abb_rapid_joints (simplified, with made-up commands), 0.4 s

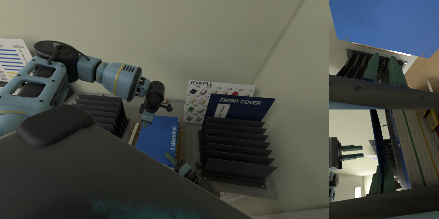R joints 9 1 -40 89 95 -33 -7, 323 153 113, 29 96 0, 0 0 -100, 2. L joints 113 50 -122 115 86 -84 -4, 379 312 207, -11 28 -95, -92 -38 0, 21. Torso joints 504. Base. Head 30 45. Camera 102 41 681, 61 35 -71, 50 -87 0
T_ROB_R: MoveAbsJ [8.8,1.3,-39.7,88.9,94.8,-33.4,-6.6], v10, fine, tool0;
T_ROB_R: g_MoveTo 1.6;
T_ROB_L: MoveAbsJ [113.0,50.1,-121.8,114.7,86.2,-83.7,-4.1], v10, fine, tool0;
T_ROB_L: g_MoveTo 21.5;
Set_torso [503.9];
Set_base [0.0,0.0,0.0];
Set_head [30.0,45.1];

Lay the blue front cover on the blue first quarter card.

T_ROB_R: MoveAbsJ [9.0,1.2,-39.4,88.5,95.1,-33.7,-7.0], v10, fine, tool0;
T_ROB_R: g_MoveTo 0.4;
T_ROB_L: MoveAbsJ [113.1,50.0,-121.8,114.8,86.1,-83.8,-4.2], v10, fine, tool0;
